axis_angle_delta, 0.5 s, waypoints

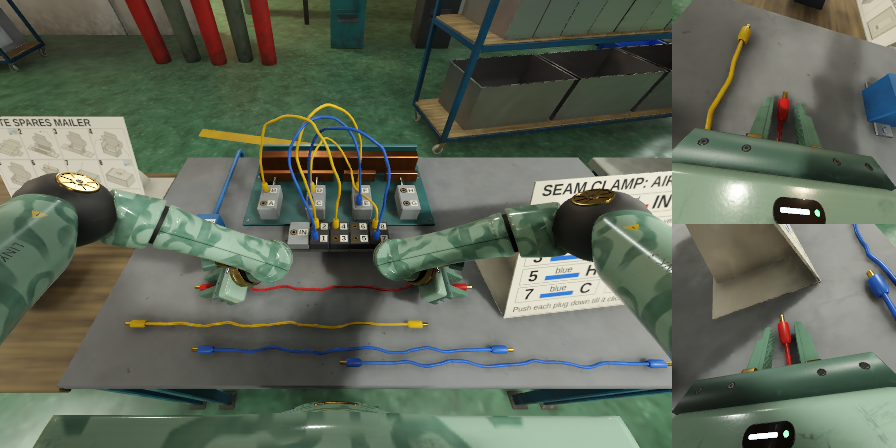R 382 -284 15, 0 -82 -58, -100 1 -1, 29. L 381 297 15, 1 82 -57, 100 -1 0, 29. Base. Head 0 52. Camera 123 0 573, 62 0 -78, 0 -100 0

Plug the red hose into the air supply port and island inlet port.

right position: 0.0 0.0 0.3; rotation: 0.55 0.45 0.70 0.8; gripper: 0.0
left position: 0.0 0.0 0.3; rotation: -0.62 0.77 0.14 0.4; gripper: 0.0
base: 0.0 0.0 0.0
head: -0.1 0.0
